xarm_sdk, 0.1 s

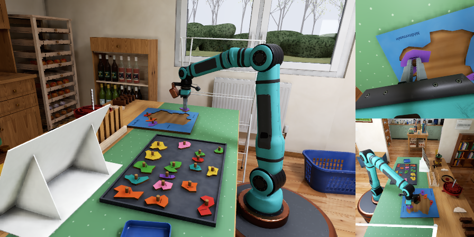R 556 -406 77, 0 0 -100, 6 100 0, 10. Camera 349 1089 527, 16 -93 -33, -98 -18 4
arm.set_servo_cartesian([555.7, -405.7, 76.8, 179.8, -0.2, 176.6])
arm.set_gripper_position(80)

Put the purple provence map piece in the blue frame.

arm.set_servo_cartesian([556.7, -419.6, 68.4, 179.8, -0.3, 178.1])
arm.set_gripper_position(2)
